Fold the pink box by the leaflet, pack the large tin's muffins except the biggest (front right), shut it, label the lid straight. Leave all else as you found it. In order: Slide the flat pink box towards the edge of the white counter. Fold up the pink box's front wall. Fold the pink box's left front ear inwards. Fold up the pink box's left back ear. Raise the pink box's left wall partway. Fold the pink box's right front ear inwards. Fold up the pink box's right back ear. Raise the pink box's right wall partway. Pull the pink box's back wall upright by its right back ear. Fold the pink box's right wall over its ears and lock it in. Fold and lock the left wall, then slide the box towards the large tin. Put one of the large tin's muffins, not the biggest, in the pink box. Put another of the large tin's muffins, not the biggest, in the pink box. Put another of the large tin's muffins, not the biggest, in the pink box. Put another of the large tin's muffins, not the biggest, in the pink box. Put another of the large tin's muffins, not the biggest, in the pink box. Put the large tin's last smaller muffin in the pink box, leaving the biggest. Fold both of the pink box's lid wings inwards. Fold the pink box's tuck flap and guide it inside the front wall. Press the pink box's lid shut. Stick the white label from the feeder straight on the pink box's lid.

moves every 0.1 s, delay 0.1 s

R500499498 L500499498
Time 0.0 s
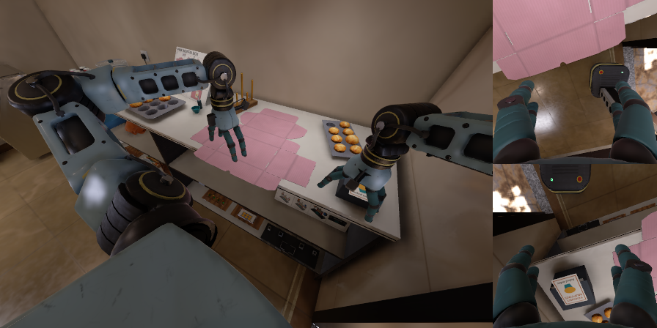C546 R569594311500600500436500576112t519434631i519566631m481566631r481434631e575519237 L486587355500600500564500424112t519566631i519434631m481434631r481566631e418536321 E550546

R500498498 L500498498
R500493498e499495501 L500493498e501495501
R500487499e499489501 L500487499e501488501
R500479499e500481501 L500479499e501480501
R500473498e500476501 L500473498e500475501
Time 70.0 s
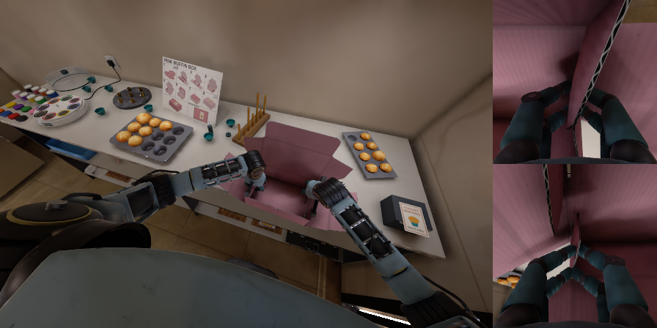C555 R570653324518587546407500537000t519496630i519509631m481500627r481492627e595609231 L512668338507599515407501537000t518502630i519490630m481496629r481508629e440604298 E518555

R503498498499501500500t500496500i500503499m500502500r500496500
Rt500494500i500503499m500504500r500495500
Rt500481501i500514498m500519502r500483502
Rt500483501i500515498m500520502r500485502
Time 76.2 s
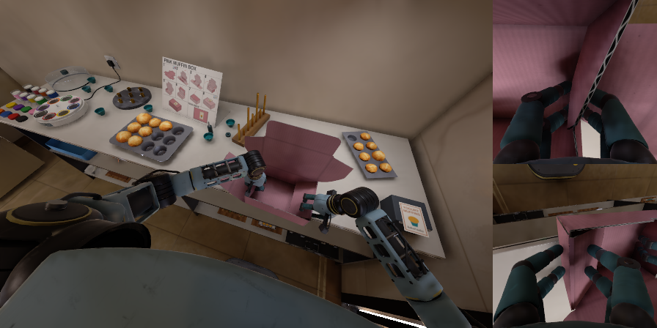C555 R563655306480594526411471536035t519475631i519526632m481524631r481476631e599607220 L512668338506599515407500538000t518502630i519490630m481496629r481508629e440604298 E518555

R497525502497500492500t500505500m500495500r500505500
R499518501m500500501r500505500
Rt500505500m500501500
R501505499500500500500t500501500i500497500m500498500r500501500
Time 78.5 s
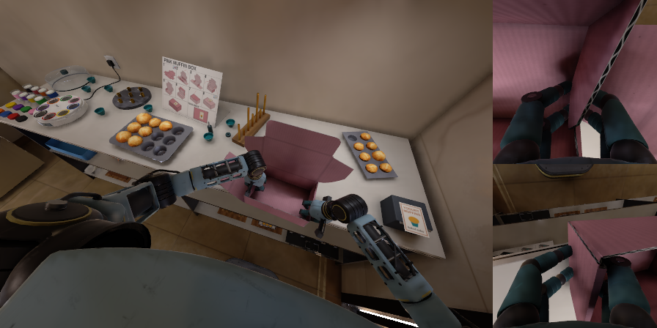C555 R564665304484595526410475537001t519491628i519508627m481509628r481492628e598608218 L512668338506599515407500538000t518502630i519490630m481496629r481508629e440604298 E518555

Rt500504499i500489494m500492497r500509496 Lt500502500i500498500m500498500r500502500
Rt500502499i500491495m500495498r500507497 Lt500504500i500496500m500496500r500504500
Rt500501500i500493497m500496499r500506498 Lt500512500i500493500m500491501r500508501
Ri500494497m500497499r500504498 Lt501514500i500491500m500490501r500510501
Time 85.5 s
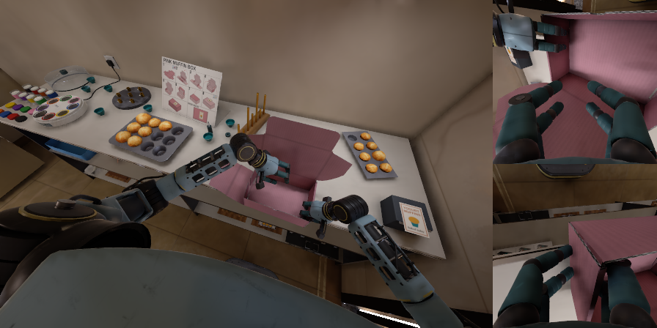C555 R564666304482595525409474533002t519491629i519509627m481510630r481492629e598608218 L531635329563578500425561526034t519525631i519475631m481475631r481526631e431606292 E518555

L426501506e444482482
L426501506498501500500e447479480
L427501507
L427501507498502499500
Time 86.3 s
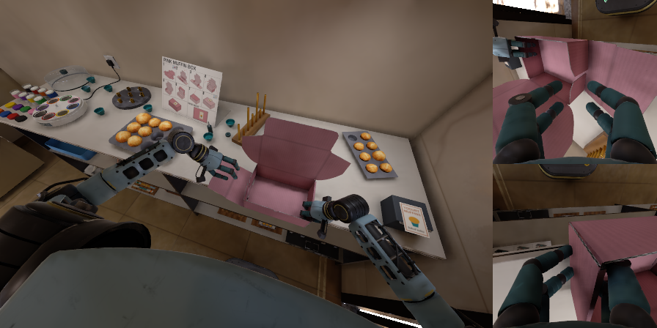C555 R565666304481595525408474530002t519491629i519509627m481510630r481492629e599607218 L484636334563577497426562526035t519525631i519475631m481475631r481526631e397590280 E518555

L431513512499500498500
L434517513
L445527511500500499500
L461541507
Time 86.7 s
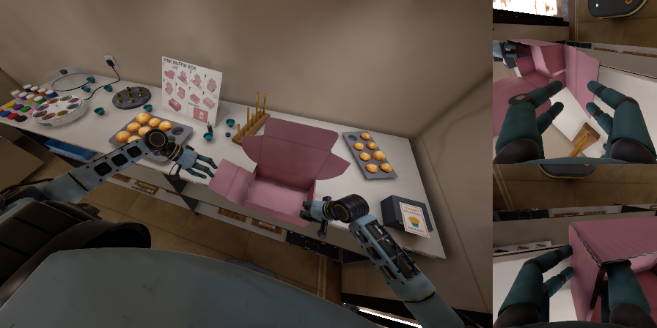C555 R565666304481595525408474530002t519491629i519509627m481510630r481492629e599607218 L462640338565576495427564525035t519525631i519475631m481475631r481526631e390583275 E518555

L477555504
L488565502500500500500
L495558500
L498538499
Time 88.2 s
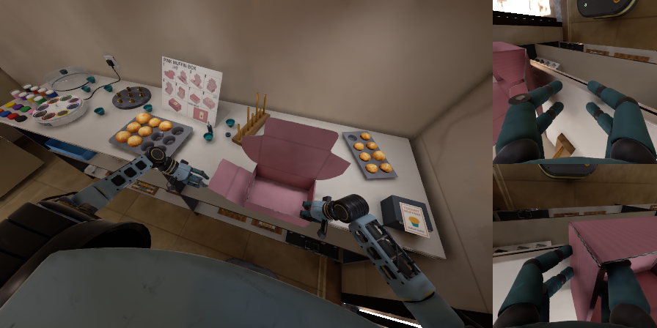C555 R565666304482595525408474530002t519491629i519509627m481510630r481492629e599607218 L451665340566575495428565525035t519525631i519475631m481475631r481526631e398594274 E518555

L542478486
L546475485
L548475485
L548474485
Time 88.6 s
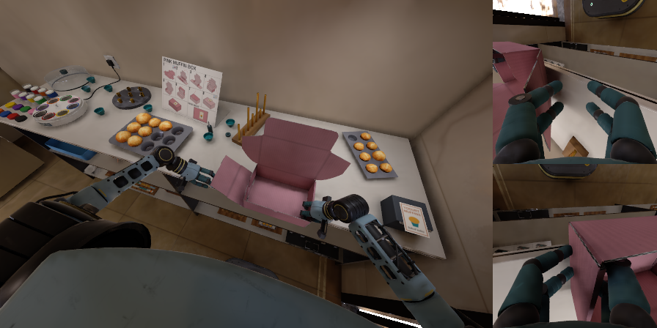C555 R565666304482595525408474530002t519491629i519509627m481510630r481492629e599607218 L464659336565576495427564525034t519525631i519475631m481475631r481526631e396593273 E518555

L548475485
L547475485
L547477485
L547480487
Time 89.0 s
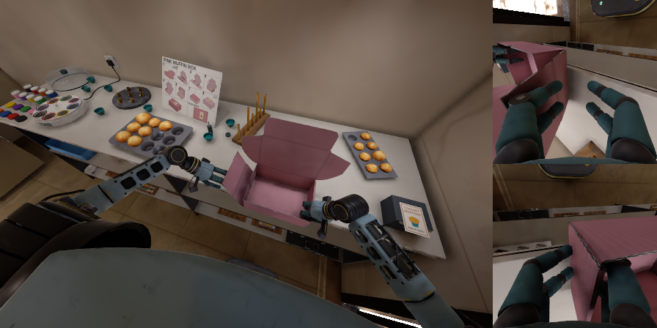C555 R565666304482595525408474530002t519491629i519509627m481510630r481492629e599607218 L480651331565576495428564525034t519525631i519475631m481475631r481526631e397594274 E518555

L546487489
L544495490
L541504491
L536509491500500501500t500499500i500501500m500502500r500499500
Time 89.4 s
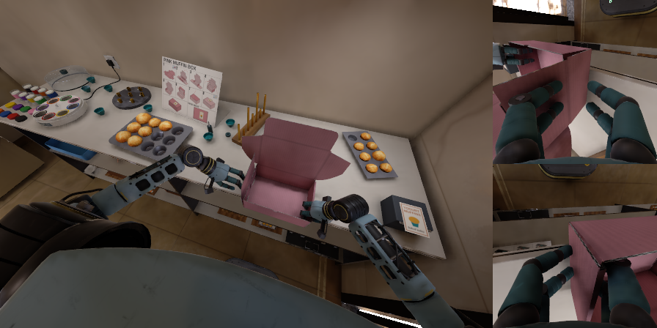C555 R564666304482595525408474530002t519491629i519509627m481510630r481492629e599607218 L496647327565575495428564525034t519525631i519475631m481475631r481526631e405599278 E518555

L528511493502500506500t500495499i500505499m500507498r500494499
L521510494505500513500t500492498i500509498m500512497r500488497
L515509495507500519500t500487496i500515496m500519494r500481494
L510508496508500522500t500491497i500511497m500513496r500487496
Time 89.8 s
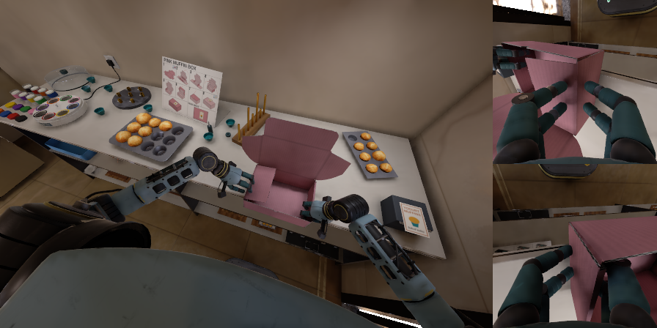C555 R565666304482595525408474530002t519491629i519509627m481510630r481492629e599607218 L504651326557582498421555528016t519517629i519485628m481485629r481515629e411603281 E518555

L506509498509499524500t500505502i500492504m500493503r500507503
L505513498509499523500t500511503i500485504m500484504r500515504
L505520498507500519500t500513503i500483504r500517504
L504525499505500513500t500507501i500487502r500510501
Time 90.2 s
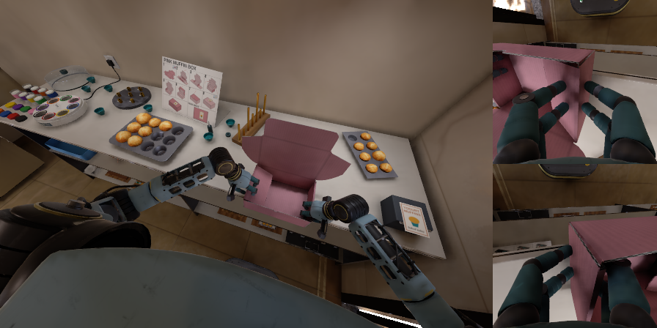C555 R565666304482595525408474530002t519491629i519509627m481510630r481492629e599607218 L505654325537593505411534531030t519523631i519477631m481480630r481521631e417604285 E518555

L503527498504500510500t500501500r500502500
L502527498504500509500t500494500i500499500m500500501r500494500
L501519498i500502499m500500501r500494500
L499511499501500503500t500494500m500501500r500494500
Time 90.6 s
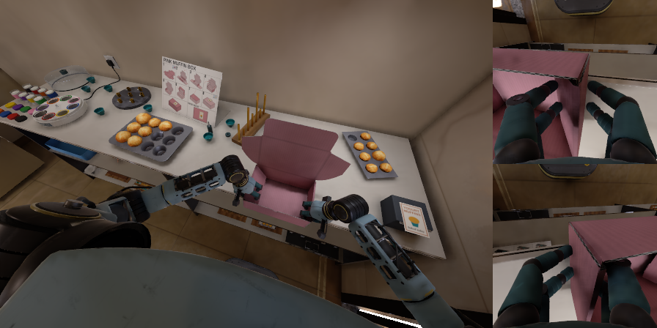C555 R564666304481595525408474530002t519491629i519509627m481510630r481492629e599607218 L506662325525596509408521533040t519524632i519468632m481474631r481524631e423607286 E518555

L497504499500500500500r500494500
Lt500499499m500501499r500494499
L497501499499500498500r500494500
L497500499t500494498i500509498m500509498r500492497
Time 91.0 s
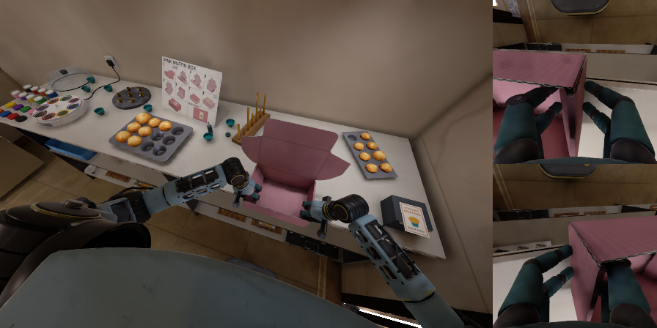C555 R564666304481595525408474530002t519491629i519509627m481510630r481492629e599607218 L505664325524596510408520533035t519521631i519470631m481473631r481519631e423607286 E518555

L496500499499500498500t500485495i500523494m500523493r500480492
Lt500478490i500534486m500534485r500470483
L497500499499500498500t500480491i500529487m500530486r500470483
L498500499499500498500t500483492i500523489m500525488r500473484
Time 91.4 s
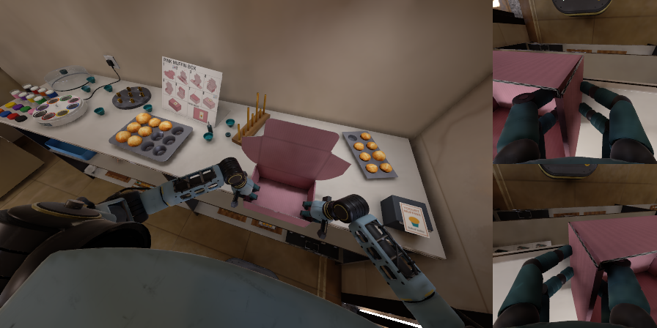C555 R565666304481595525408474530002t519490629i519509627m481510630r481492629e599607218 L504664325526596509408522532013t519512628i519484628m481484629r481512629e422607285 E518555

L498500499499500497500t500485493i500518491m500521490
L499500499t500485493i500515493m500519491r500475485
L499500499r500476486
L499499499500500498500t500486494m500520490
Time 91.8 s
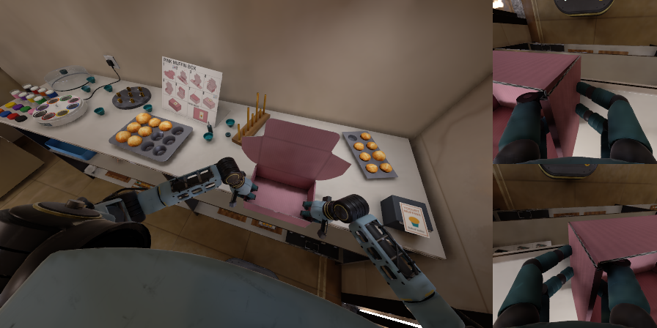C555 R565666304481595525408474530002t519490629i519509627m481510630r481492629e599607218 L503665325528596508408524532002t519507627i519490627m481489627r481506627e420606285 E518555

L499499499i500517492
hold
hold
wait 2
Rt500503499i500493496m500495498r500505498 Lt500491496i500512494m500516492r500483491
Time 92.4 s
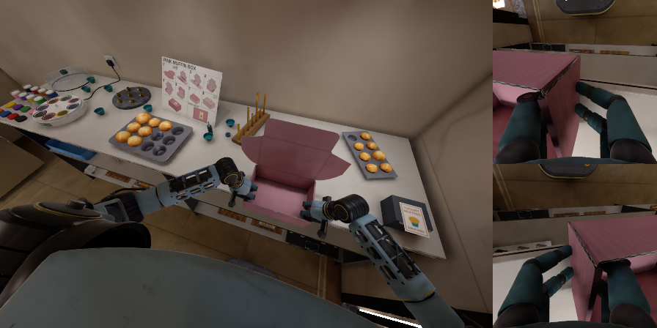C555 R564666304481595525408474530002t519490629i519509627m481510630r481492629e599607218 L503664325529595508409525532002t519507627i519489627m481489628r481506627e419606284 E518555

Rt500501500i500501500m500501500r500501500 Lt500494498i500508497m500512495r500488494
Rt500498500i500502500m500502500r500498500 Lt500496499i500505498m500509497r500491496
Rt500496500i500504500m500504500r500496500 Lt500497499i500503499m500506498r500492497
Rt500488501i500511502m500511501r500487501 Lt500497499i500501500m500505499r500493497
Rt500486501i500513503m500511501r500485501 Lt500498499i500501500m500504499r500494497
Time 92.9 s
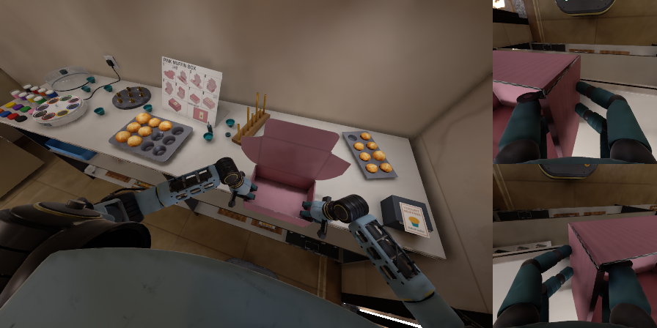C555 R564666304481595525408474530007t519488630i519511627m481512630r481490629e599607218 L503664325529595508409525532003t519508628i519488628m481488628r481507628e419606284 E518555

Rt500490501i500509503r500488501 Li500501500m500504499r500495498
Rt500496501i500505502r500494501 Lt500499499i500500499m500504498r500496498
Rm500502500 Lm500503499
Lt500499500r500497498
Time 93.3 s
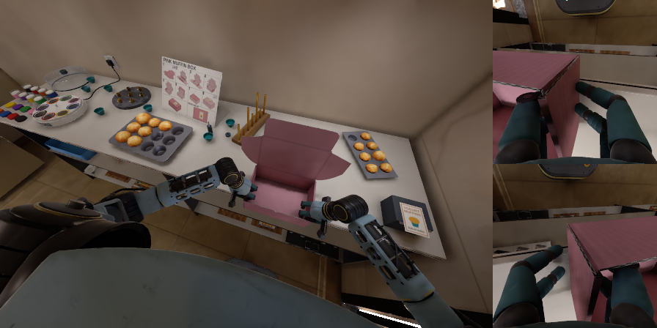C555 R564666304481595525408474530032t519475631i519523631m481523631r481476631e599607218 L503664325530595508409526532005t519508628i519487628m481487629r481507628e419606284 E518555

R500488500499500498500i500501500m500501500 Lt500500501i500501500r500497499
R499467501498501494500 Lt500498501i500503500m500505499r500495499
R499448502497501491500 Lt500497500m500506498
R498438503496502489500e501497525 Lt500496499i500504499r500494498
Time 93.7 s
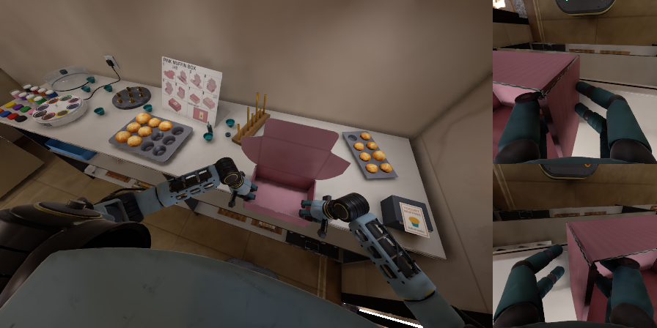C555 R564663304483596524408476530032t519475631i519524631m481524631r481475631e599607219 L503664325529595508409526532005t519508629i519487628m481487629r481507629e419606284 E518555

R493442510498502493500t500506500i500495500m500495500r500505500 L500501499
R482454521501502500500 L500504499
R471467532504501508500t500506500r500505500 L500505499r500495498
R462477540507501514500t500506500i500496500m500495500r500505500
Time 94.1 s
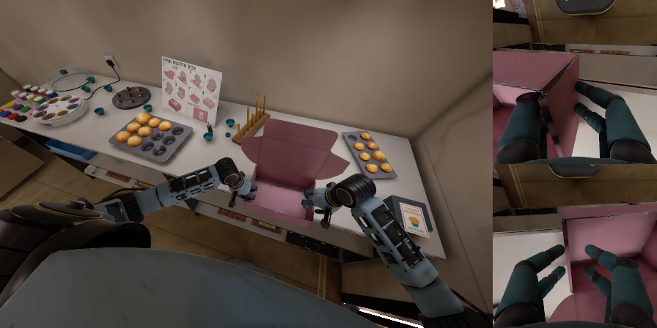C555 R561643308490597523407483533024t519480631i519520631m481520631r481479631e597607230 L503665325529595508409526532004t519507629i519487628m481487629r481506629e420606284 E518555

R457484543508501517500t500506500i500496500m500495500r500505500
R454488543509501519500t500506500i500496500m500495500r500505500 Lt500498499
R452493541509502520500t500506500i500496500m500495500r500505500
R450498539509502521500t500506500i500496500m500495500r500505500 L499501499
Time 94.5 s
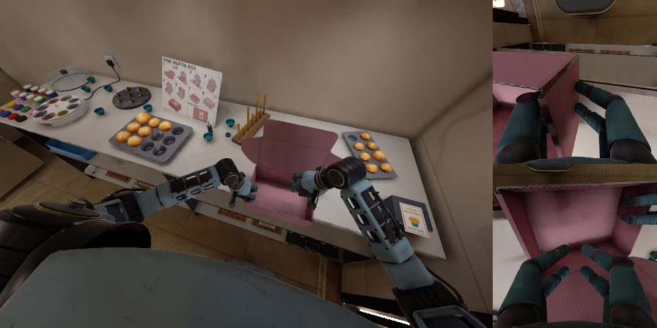C555 R549639321476593529411467532014t519487631i519516631m481516631r481484631e591609237 L503666325530595508409526532004t519507629i519487628m481487629r481506629e420606284 E518555

R447503537509503521500t500506499i500496500m500495500r500505500
R446506536509503521500t500506499i500496500m500495500r500505500
R445508534508504521500t500504500i500496500m500495500r500505500 Lm500507498r500496499
R445509533508504521500i500496500m500495500r500505500e461506511
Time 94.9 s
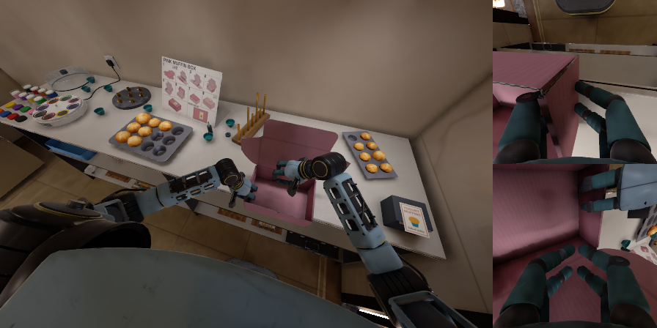C555 R532638334456582538422445530002t519494631i519512631m481510631r481490631e581611243 L503666325530595508409526532004t519507629i519487628m481487629r481506629e419606284 E518555

R448512529507503517500i500496500m500495500r500505500
R453516524505502512500i500495500
R464515516i500495500
R479510508502501503500t500503498i500496498m500495498r500505498
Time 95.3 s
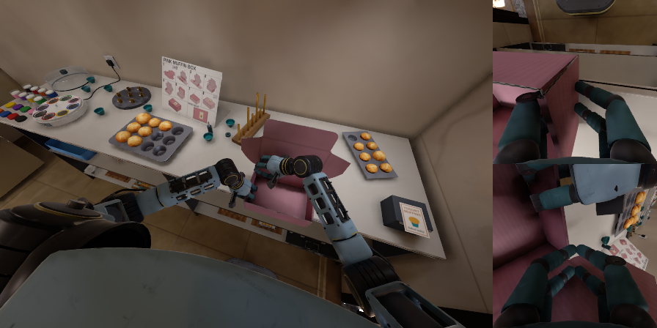C555 R514642344443569545436428528000t519495632i519509631m481507632r481493632e570612247 L503666325530595508409526532004t519507629i519487628m481487630r481506629e420606284 E518555

R491505502i500496497m500494497
Rr500506497 Lm500507497
Rt500504499i500495498m500493497r500507497
hold
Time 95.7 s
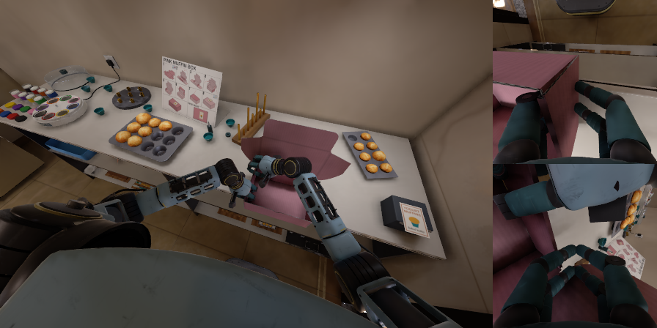C555 R509644346441567546438426527000t519496631i519508631m481506631r481493632e566612249 L503666325530595508409526532004t519507629i519487628m481487630r481506629e420606284 E518555

hold
Rm500494497r500506497
Rt500502499i500495498m500495498r500505498
R501499497 Lr500497499
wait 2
R500500499t500503498m500495497r500505497
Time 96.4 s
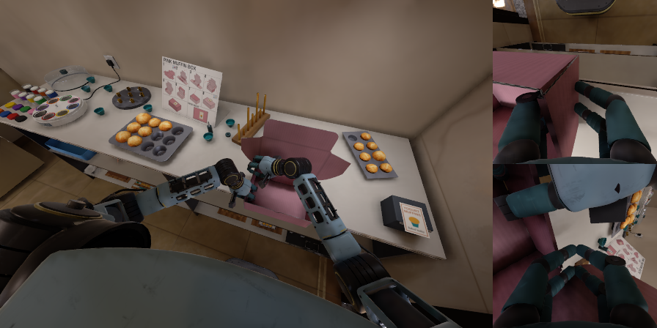C555 R509644346441566546438426527000t519496631i519509631m481506631r481494631e566612248 L503666325530595508409526532004t519507629i519487628m481487630r481506629e420606284 E518555

hold
hold
R500507499t500502499
R501513499
R502517498r500504498
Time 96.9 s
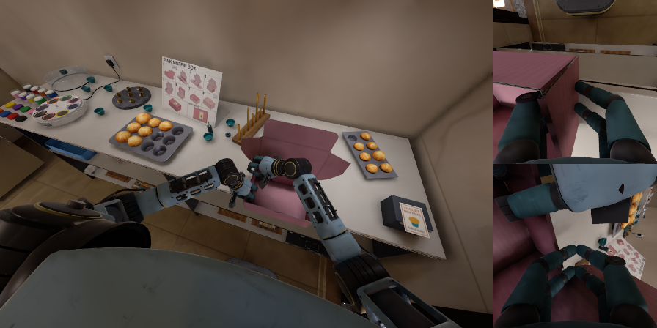C555 R509646346441566546438426527000t519496631i519509631m481506631r481494631e566612248 L503666325530595508409526532004t519507629i519487628m481487630r481506629e420606284 E518555

R503517498m500496498
R503516497
R503519497t500503498i500489495m500490495r500509496
R503518498t500509495i500477488m500478488r500519490
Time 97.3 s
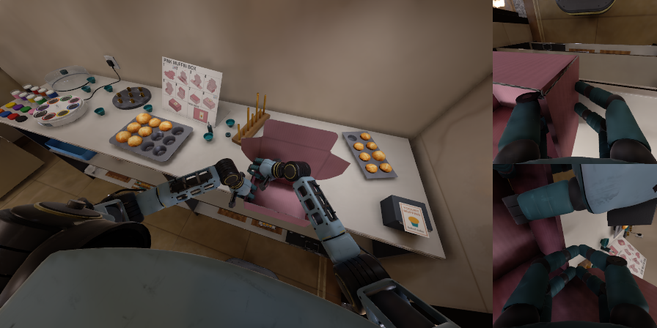C555 R510649346441566547439426527000t518501628i519512632m481508631r481496629e566613248 L503666325530595508409526532004t518507629i519487628m481487630r481506629e420606284 E518555

Rt500512492i500466479m500468479r500526483
Rm500466478r500523484
Rt500508495i500464478r500522485
hold
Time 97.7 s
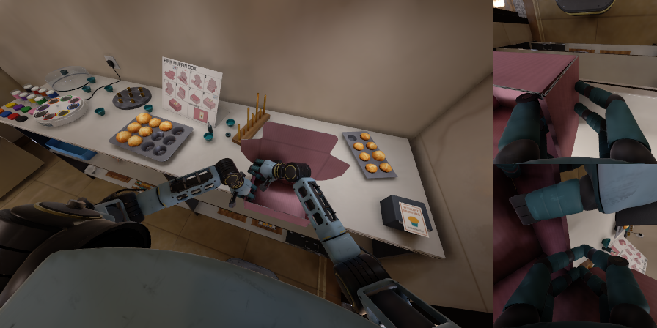C555 R511651347441566547439426527000t518507625i519514632m481510632r481501627e566613249 L503666325530595508409526532004t518507629i519487629m481487630r481506629e420607285 E518555

Rm500465478
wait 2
R500496497500499499500m500465477
R501482495500498499500t500507496i500464479m500466478r500521486 Li500505498
R505471491500497498500t500497501i500477488m500478487r500509494 Lm500508497
R512464485500497496500t500479504i500504497m500506497r500483503
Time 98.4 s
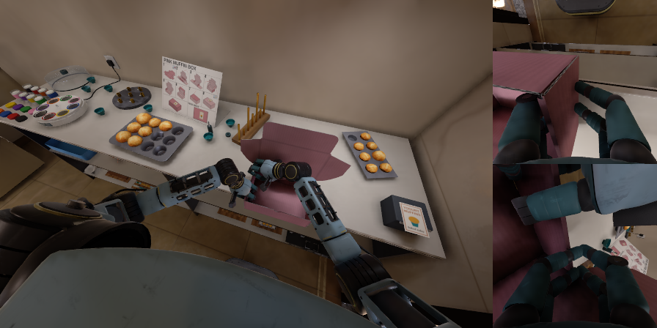C555 R511649345441567545438427528000t518504627i519512632m481509632r481501627e567612248 L503666325530595508409526532004t518506629i519487629m481487630r481506629e420606284 E518555

R527471474499497492500t500468504i500524499m500525499r500464504 L500499498
R540481465498498488500t500466503i500527500m500528499r500465503
R550488459497498485500t500477501i500522501m500523500r500475501e534501475 L500498499
R554491457496498484500e535499473
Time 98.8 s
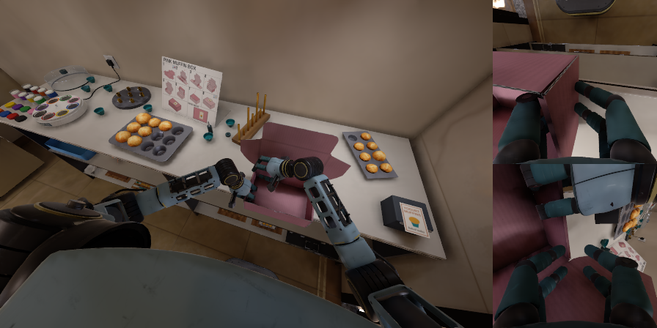C555 R520639337446573543431433526044t518470631i519530631m481530631r481470631e577613241 L503666324530595508409526532004t518507629i519487628m481487630r481506629e420606284 E518555

R556493457496498484500
R557495458495498484500
R558497461495498484500
R559499463495498485500
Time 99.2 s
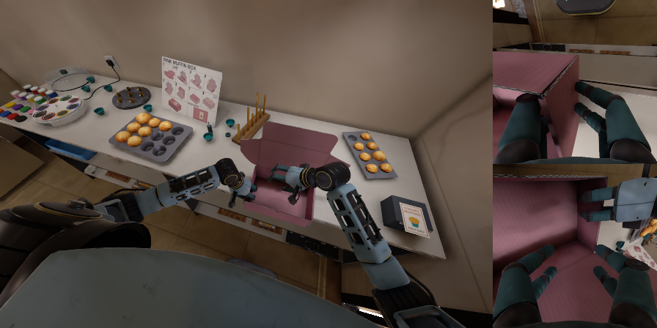C555 R536638325458581540421446527057t518463631i519536631m481537631r481463631e586612234 L503665325530595508409526532004t518507629i519487628m481487629r481506629e419606284 E518555

R561501467496498486500
R563503469496499487500e532484472 L500500499
R565505472496500488500e530483472
R565507474496500488500e528481473
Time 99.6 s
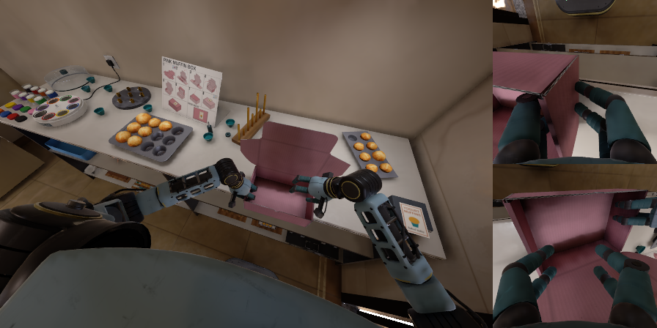C555 R558638313472589535412461528058t518463631i519537631m481537631r481463631e600607223 L503665325530595508409526532004t518507629i519487628m481487629r481506629e419606284 E518555

R566507476496500488500e527479474
R566507477496500488500
R566508476496500489500
R563507478496500490500
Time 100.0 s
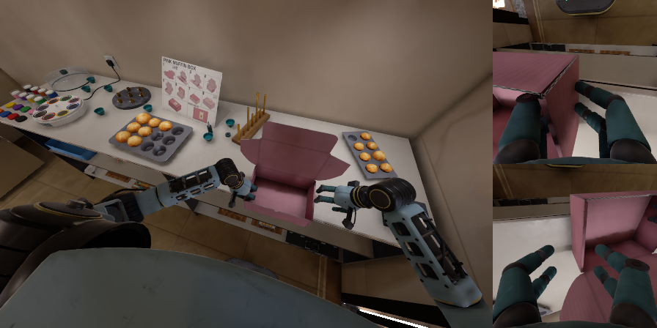C555 R577640306482593532408473529058t518463631i519537631m481537631r481463631e606601216 L503665325530595508409526532004t518507629i519487628m481487629r481506629e419606284 E518555

R545505484497500492500
R524502491
hold
hold
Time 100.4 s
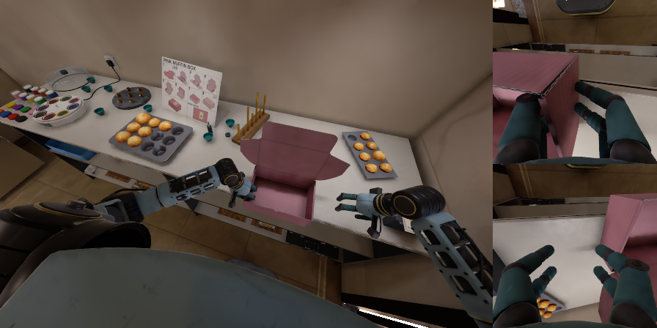C555 R593643301490595528406482530058t518463631i519537631m481537631r481463631e612595210 L503665325529595508409525532004t518507629i519487628m481487629r481506629e419606284 E518555

Lt500499500
hold
hold
Lm500507497
Lt500498499
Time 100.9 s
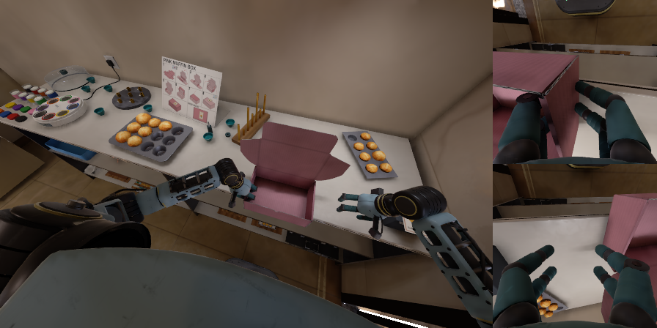C555 R594643301491596528406483530058t518463631i519537631m481537631r481463631e612595210 L503665325529595508409525532004t518507629i519487628m481487629r481506630e419606284 E518555

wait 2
B501503500
B502509500
B504518500
B507528500
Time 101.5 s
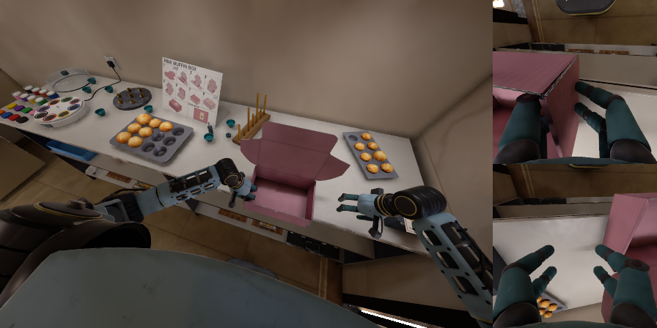C555 R593643301491596528406482530058t518463631i519537631m481537631r481463631e610595211 L502665325529595508409525532004t518507629i519487628m481487629r481506630e418606285 E518555

B509537499
R495499501 B511545499
B513552499
B514558499
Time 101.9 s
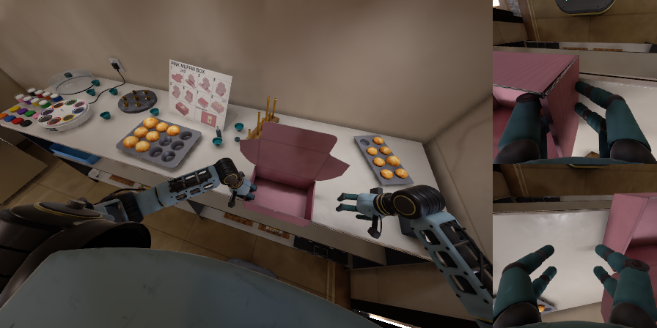C555 R593643301491596528406483530058t518463631i519537631m481537631r481463631e611595211 L502665325529595508409525532004t518507629i519487628m481487629r481506630e419606284 E518555

B515561499
B516564499
B516566499
B516566499
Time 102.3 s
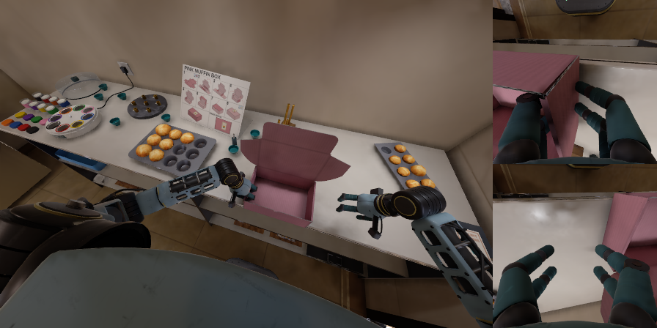C555 R594643301491596528406483530058t518463631i519537631m481537631r481463631e612595210 L503665325529595508409525532004t518507629i519487628m481487629r481506630e419606284 E518555

B515564499
B515561499
B514557499
B513551499
